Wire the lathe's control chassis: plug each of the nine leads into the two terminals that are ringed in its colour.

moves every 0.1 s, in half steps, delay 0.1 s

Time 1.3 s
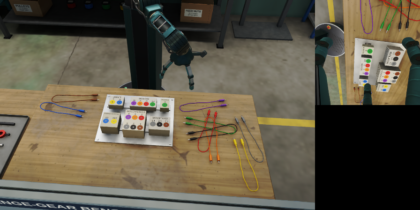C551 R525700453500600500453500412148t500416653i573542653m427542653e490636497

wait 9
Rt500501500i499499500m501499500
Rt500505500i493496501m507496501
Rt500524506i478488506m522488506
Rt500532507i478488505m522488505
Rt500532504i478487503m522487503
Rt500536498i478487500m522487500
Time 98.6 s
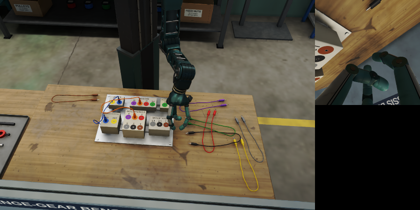C551 R521728403499570428535433435029t500530607i517510653m483510652e515688496

R537514485529428512500
R535520486533430512500
R535528486537432510500
R533534486541434507500
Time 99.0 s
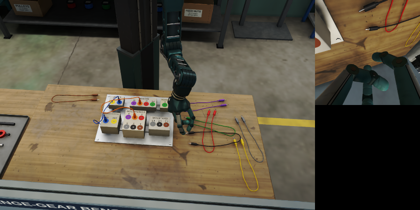C551 R529732401524584450572451451029t500530607i517510653m483510652e517687484

R529544488538438505500
R525550490532444506500
R520552495520466503500
R512544499508488501500
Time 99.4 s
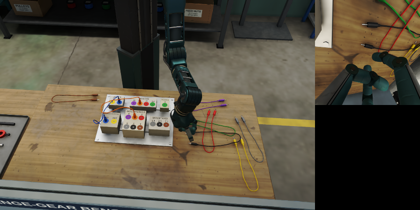C551 R535741399533593488591465477029t500530607i517510653m483510652e520683467

R506526502
R502508502
hold
hold
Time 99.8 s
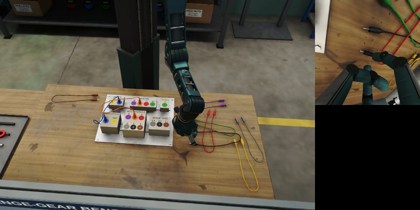C551 R537747399533594493592466480029t500530607i517510653m483510652e521682464

R508512495
R514522495
R516528495
R514528497
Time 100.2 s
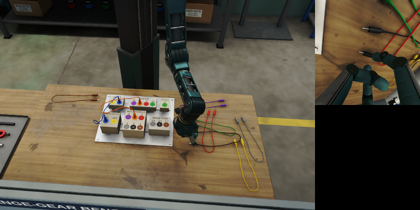C551 R538750398533594493592466480029t500529607i517510653m483510652e522682463

R508524499
R502520500
R498514500
R498510500
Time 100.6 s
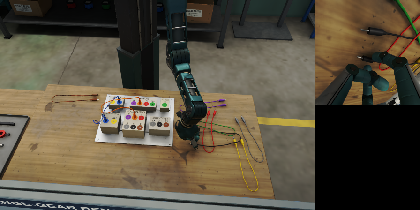C551 R540755398533594493592466480029t500530607i517510653m483510652e523681462

hold
R498504500500502500500
Ri499500500
Ri499499499
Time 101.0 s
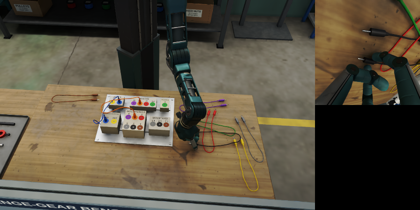C551 R540756398534594493592466480029t500529607i518510653m483510652e523681461

Ri500500499m509495501
Ri501500500m518490489
Ri487493497m508496496
R500504504i482490490m501499500
